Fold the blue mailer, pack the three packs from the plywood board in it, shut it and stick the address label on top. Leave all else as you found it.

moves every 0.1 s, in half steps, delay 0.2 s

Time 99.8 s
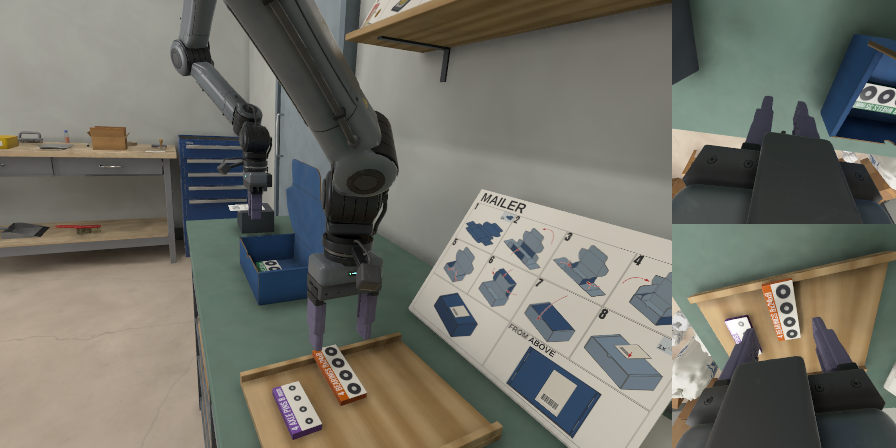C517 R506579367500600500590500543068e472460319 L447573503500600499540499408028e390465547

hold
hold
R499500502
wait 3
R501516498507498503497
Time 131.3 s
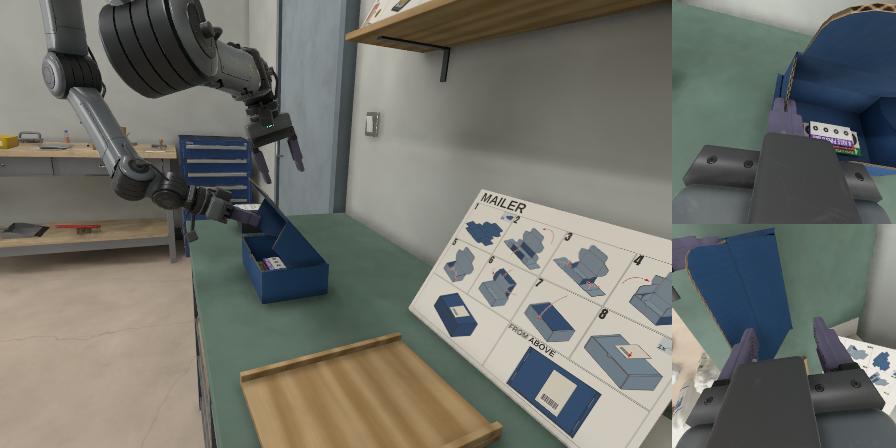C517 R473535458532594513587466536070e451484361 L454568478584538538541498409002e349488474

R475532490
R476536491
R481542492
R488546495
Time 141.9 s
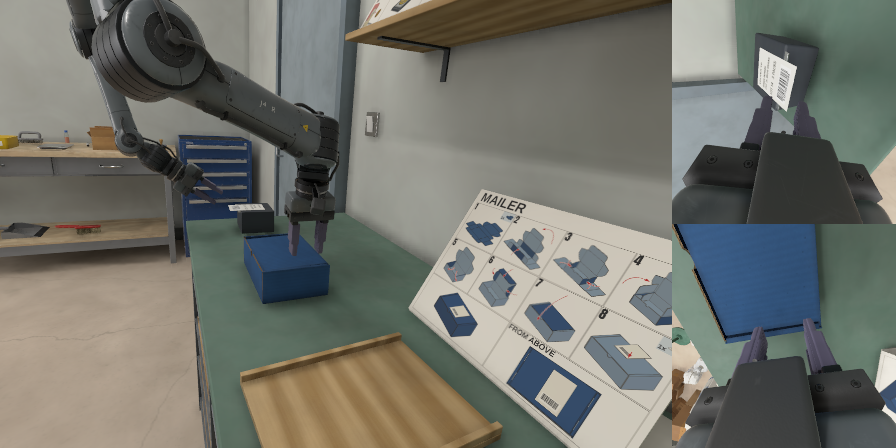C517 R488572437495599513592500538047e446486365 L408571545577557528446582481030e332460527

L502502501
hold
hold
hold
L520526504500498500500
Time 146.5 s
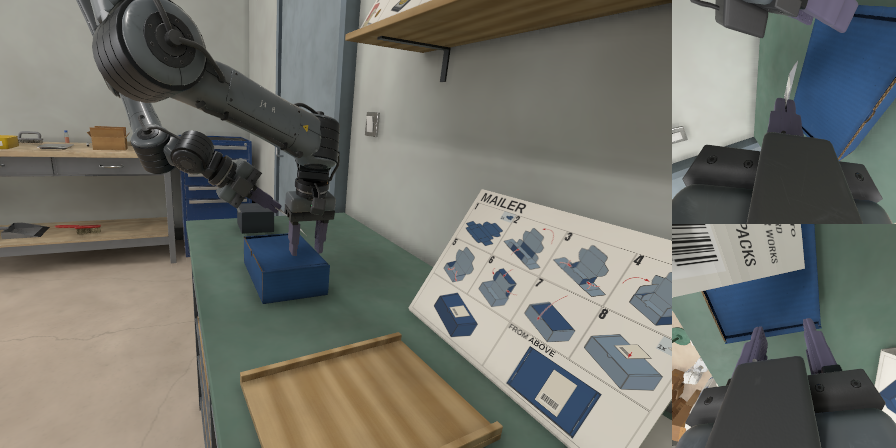C517 R488572437495599513592500538047e446486365 L470554457575557532447582478000e372484488

L499542502
L496542499
L487544494
R498502506498500499500 L476546491
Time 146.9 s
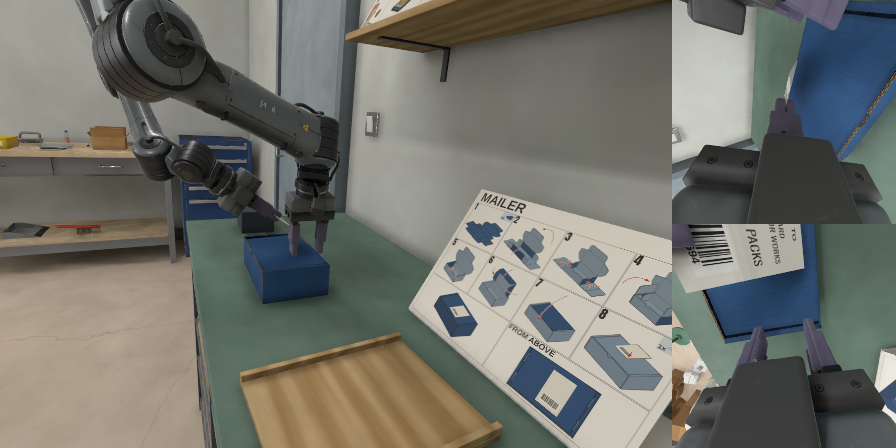C517 R488572437495599513592500538047e446486365 L470559457575557532447582478000e373484485

R484508536494500495500 L476546491
R468512570488500493500 L481544492
R460514589485500490500 L487536497
R465516583486500489500 L493526499
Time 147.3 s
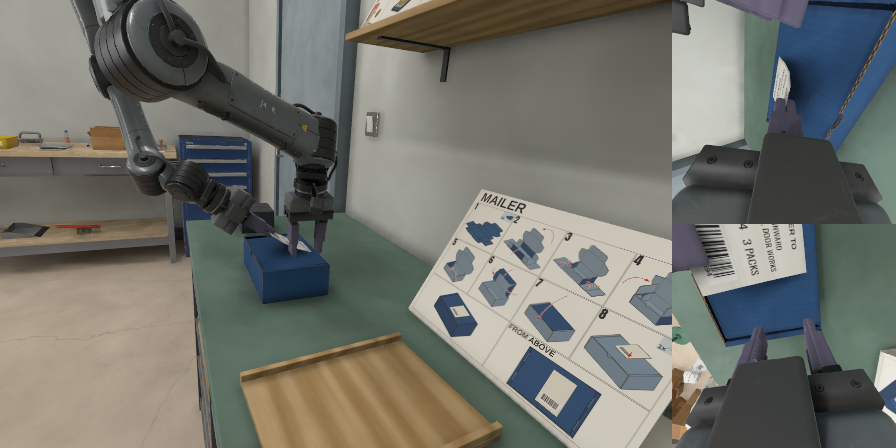C517 R487573440496599511592499538047e447486367 L466570456575557532447582478000e372486478

R478520549491500492500 L498514499
R493522515 L498506499
R500518497
R501514498 L498500499
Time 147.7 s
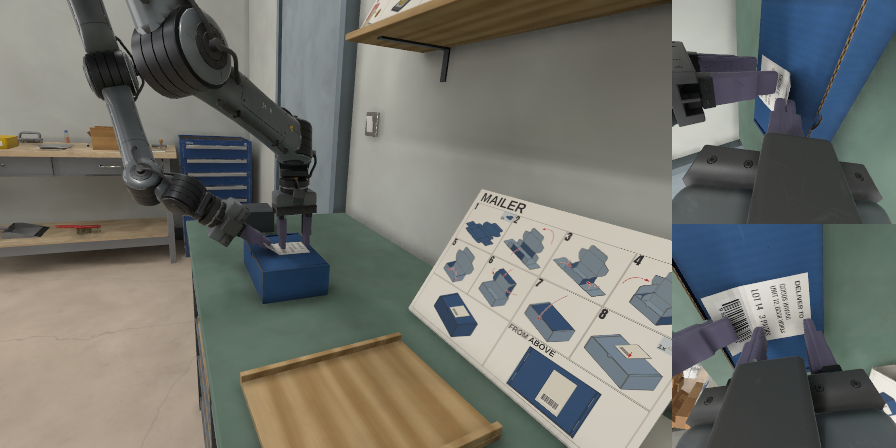C517 R480576456503600502592497539047e450484381 L465576455576557532447582478000e373486473

R500514500
R500516500
L498496499498500499500
hold
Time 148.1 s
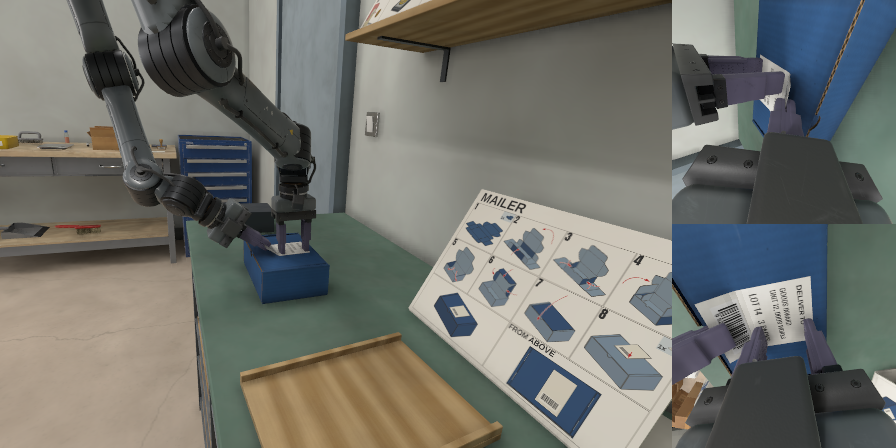C517 R480580456503600501592497539048e450483382 L464577455575558532447582478000e373486472

hold
L499500502500500500500
hold
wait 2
R500502500 L499500502500500500512
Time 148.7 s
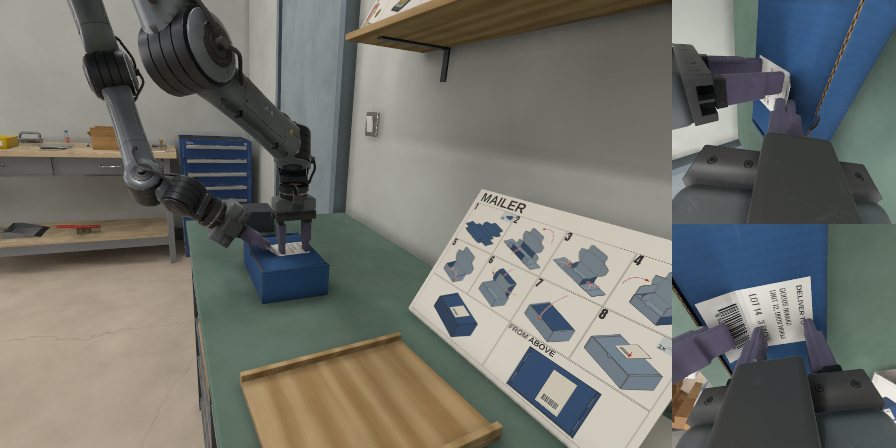C517 R480580456503600501592497539048e450483382 L464577455575558532447582478000e373486472

R498492506
R485490534
R474496559
R482504547
R496510515 L497500500
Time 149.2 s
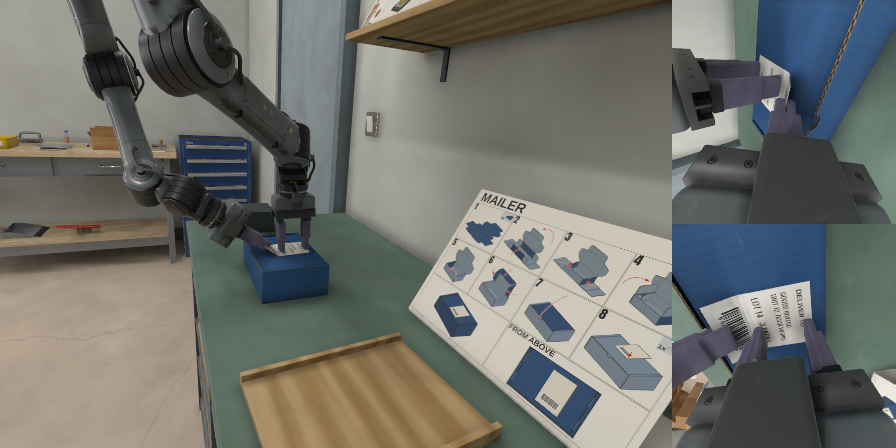C517 R479579458503600501592497538047e450483384 L464577455575558532447582478000e373486473

R500514497 L485496490498500499500
R497512500 L466492482
R498502499 L445488478
R494492498 L435484472500500500528
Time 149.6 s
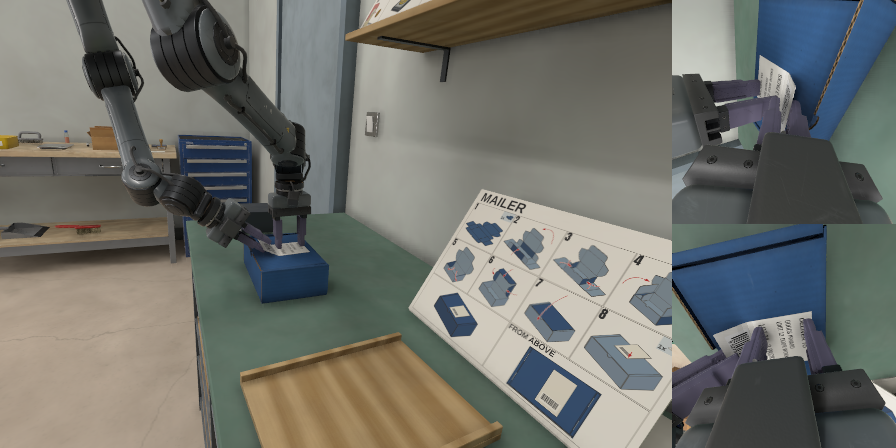C517 R476580465503600501592497539047e450481391 L464576455575558532447582478012e371486473

R481490492 L433478471
R472498487 L436472471
R478508489 L438470475
R493510496 L441474477e472500505
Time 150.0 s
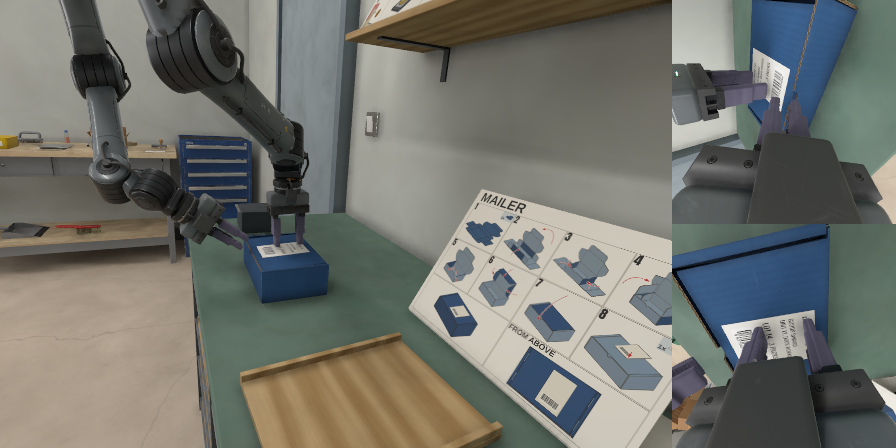C517 R475578465503600501592497538047e449482389 L450573449575558532447582477012e363488475

R500512500 L466484488
R502512501 L491494495
R502502501
R504492495
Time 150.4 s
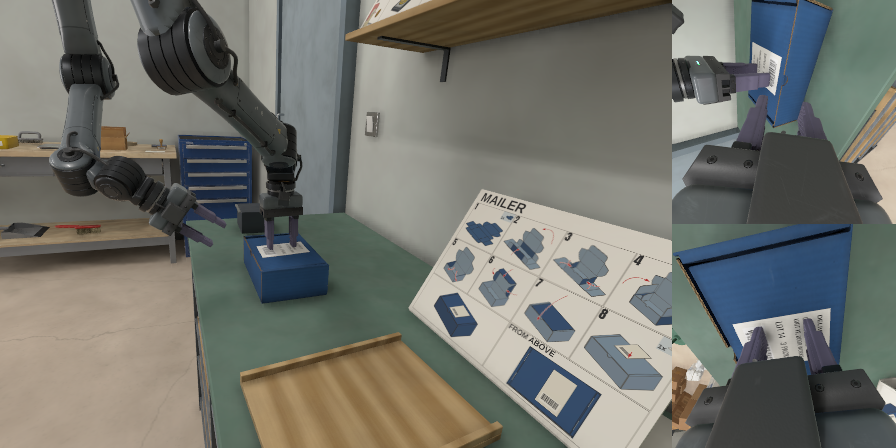C517 R472580463503600501592497538047e448483387 L439568444575558532447582477040e356488477

R515490466
R524496439
R520506451
R507512485
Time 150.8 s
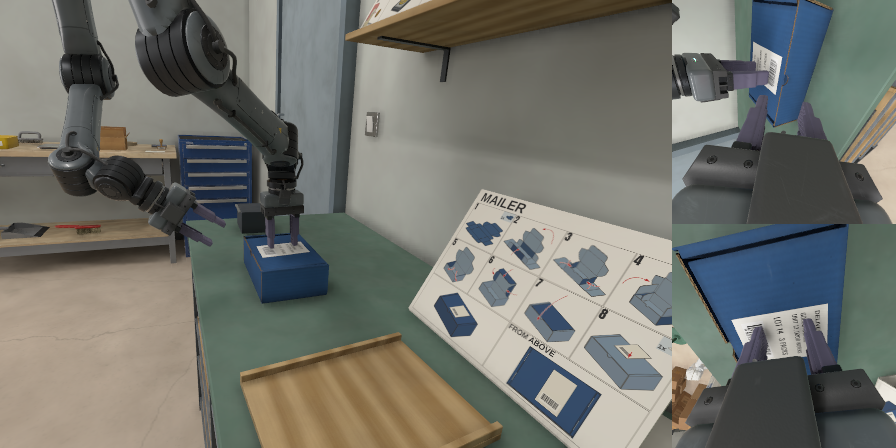C517 R473579461503600501592497538047e448483384 L438567444575558532447582478040e356488477

R500514503
R500512503
R500502500
R496492499
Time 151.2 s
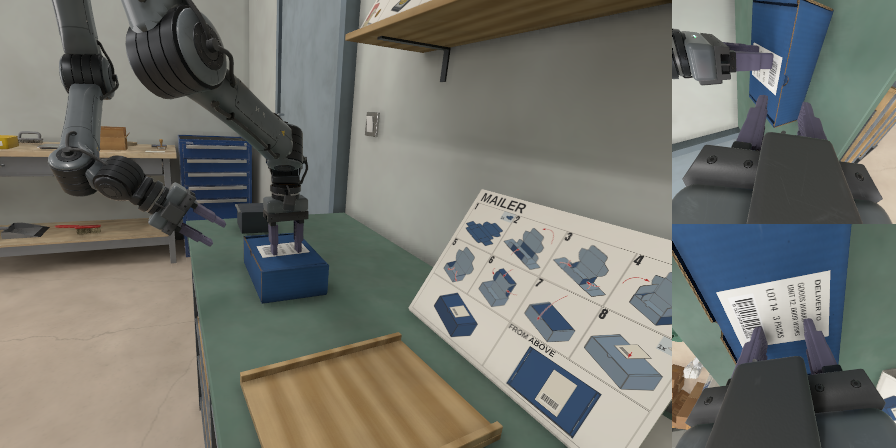C517 R476580455503600501592497539048e448484379 L439567444575558532447582477040e357488477

R482490493
R472498487
R476508488
R493510496
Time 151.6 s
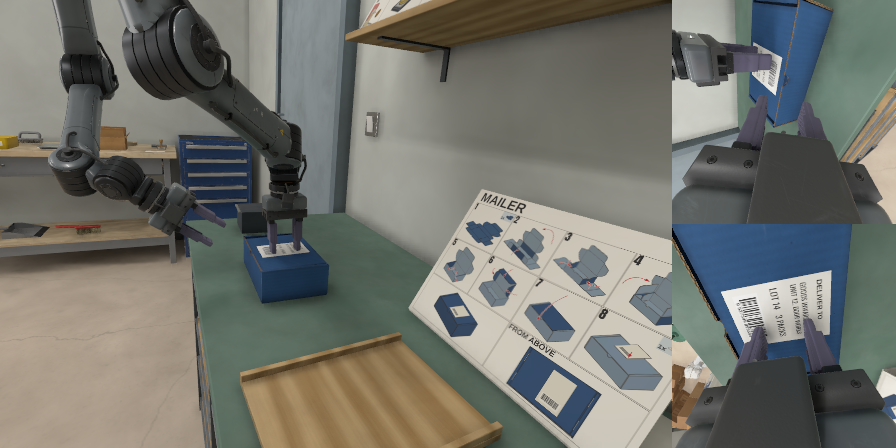C517 R474579454503600501592497538047e447485377 L439567444575558532447582477040e356488477

R502512501
R500512500
R499502502
R496492505
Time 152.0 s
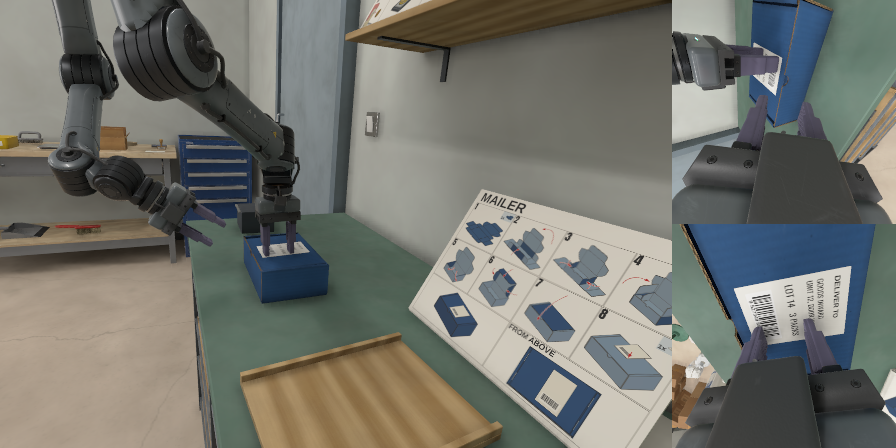C517 R471580453503600501592497538047e446485376 L439567444575558532447582477040e357488477

R485490534
R474496559 L500500500
R480504549
R494510516
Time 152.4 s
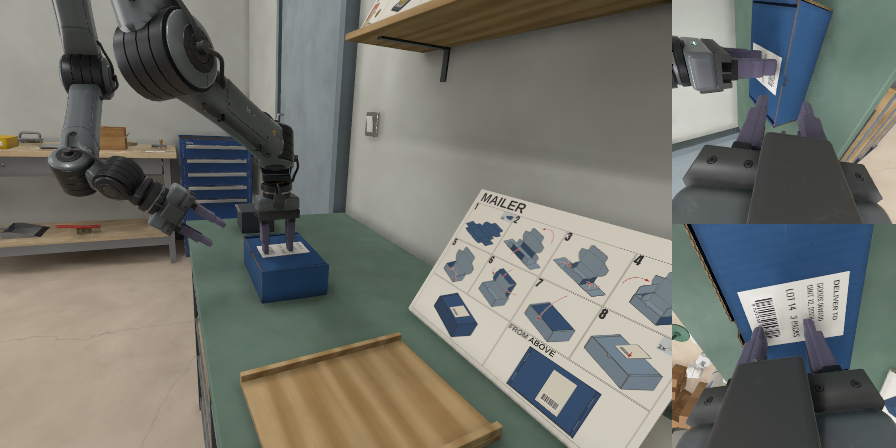C517 R470579455503600501592497538047e446485378 L439567444575558532447582477040e357488477

R503514497
R501514498
hold
hold
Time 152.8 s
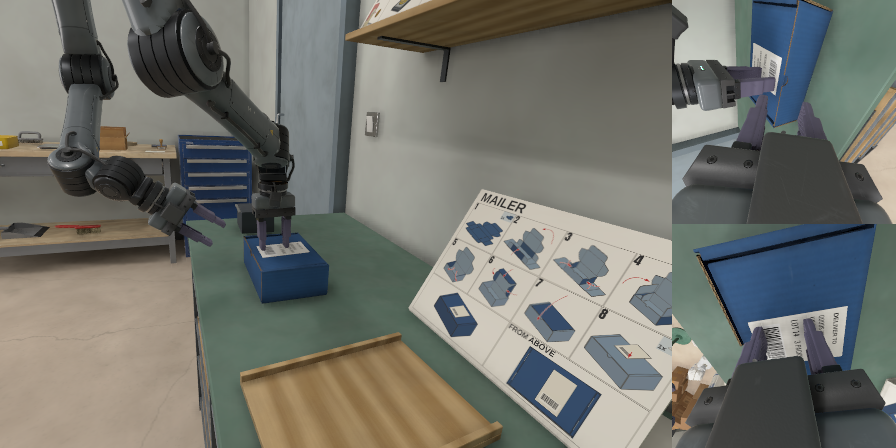C517 R467580462503600501592497539047e446484384 L438567444575558532447582477040e357488477

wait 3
L497498500
hold
R501516498
hold
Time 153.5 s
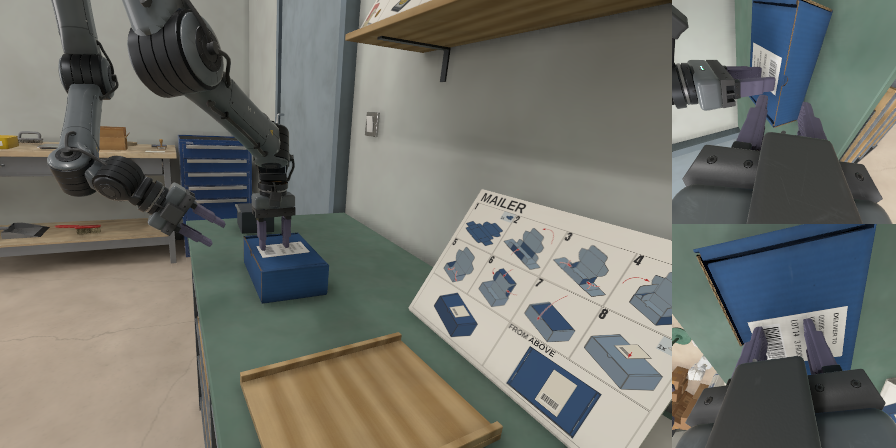C517 R467580462503600501592497539047e446484384 L438567444575558532447582477040e356488477

hold
R501494498 L486486520491496505540
R502470491500500500533 L472474537480490512500
R510440459 L465470546474488515500
R520428413502500501500 L467470540473490514500
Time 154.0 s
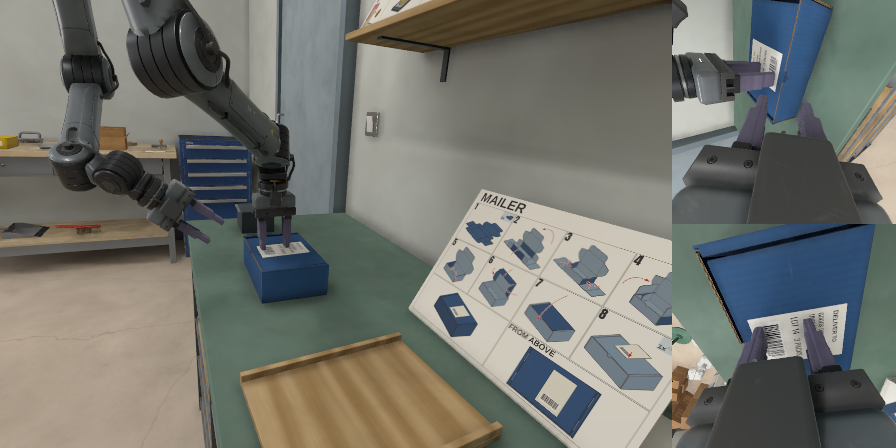C517 R468579461503600501592497538047e446484384 L436565446573561531445579472040e355487480

R524436383505498504500 L467468537474490512500e463472579
R521446377508498506500 L466468542476488514500
R519454373508500506500 L466470542474488515500
R519460373508500506500 L469472537476490514500
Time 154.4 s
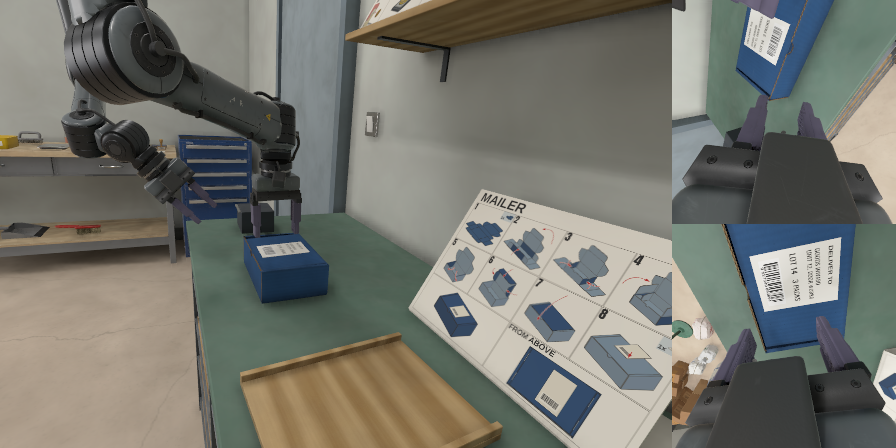C517 R471564443501600504592497539081e438487366 L428558456563574523441565453040e346482498

R517466382509500505500 L482482524486494507500
R515468393508500506500 L495494509496498502500
R510476412503500505500
R502490457
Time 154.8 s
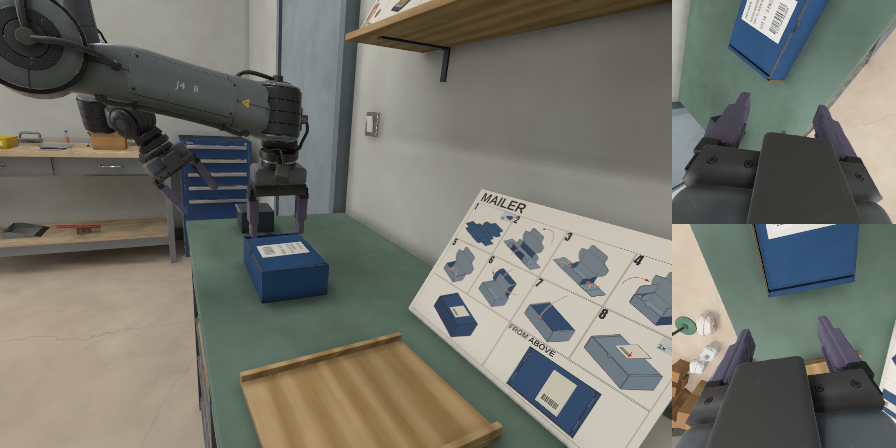C517 R475557420497599511592498539080e419488356 L423553462556581516439553441081e338475510

hold
R501500496
R500500497500500500500
hold
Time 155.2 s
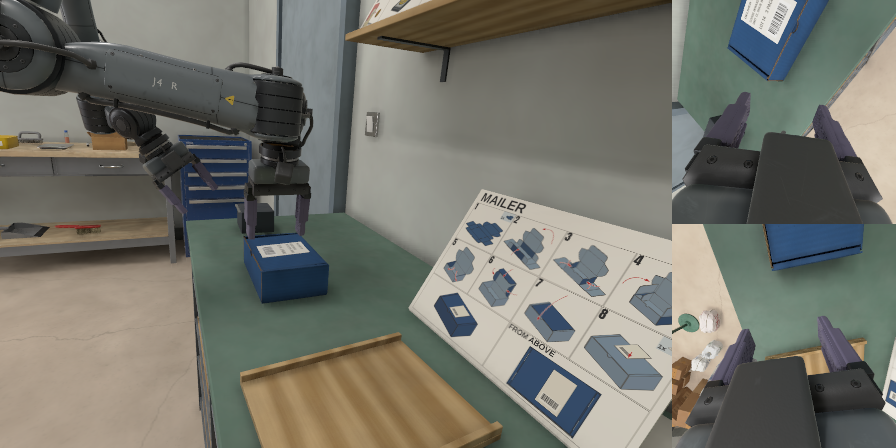C517 R476553409495599513592500539080e411487364 L423553462556581516439553441080e338475510

hold
hold
hold
hold
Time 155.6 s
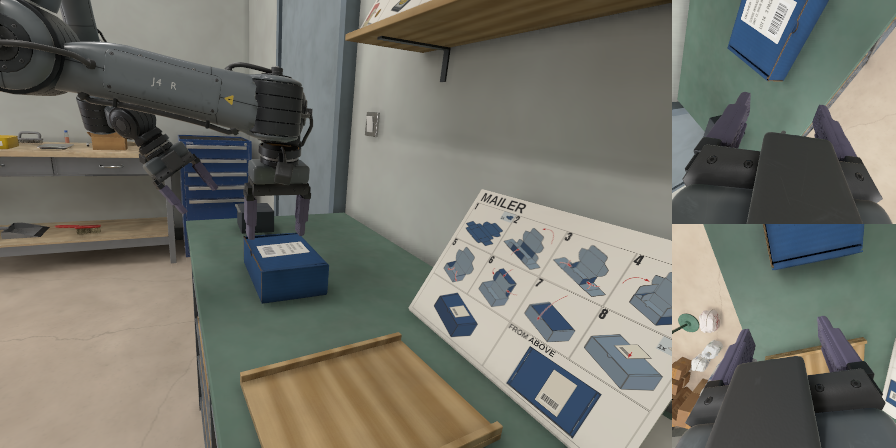C517 R476553408495599513592500539080e411487364 L423553462556581516439553441080e338475510

hold
hold
hold
hold
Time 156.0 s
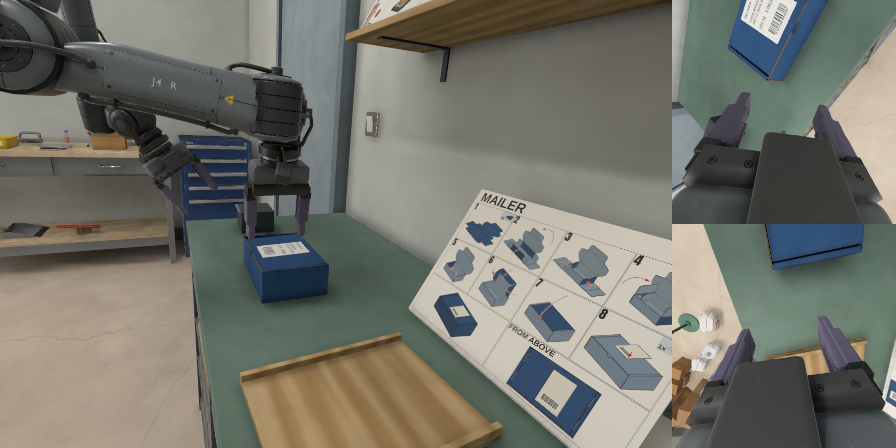C517 R476553408495599513592500539080e411487364 L423553462556581516439553441080e338475510

hold
hold
hold
hold
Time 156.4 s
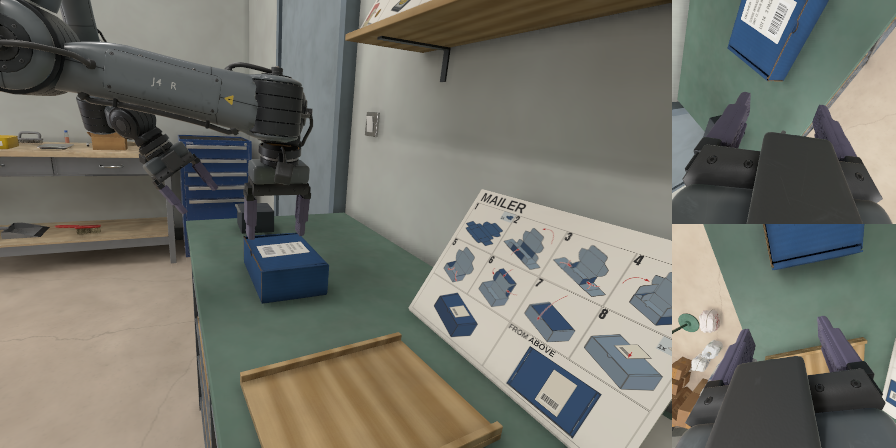C517 R476553408495599513592500539080e411487364 L423553462556581516439553441080e338475510

done
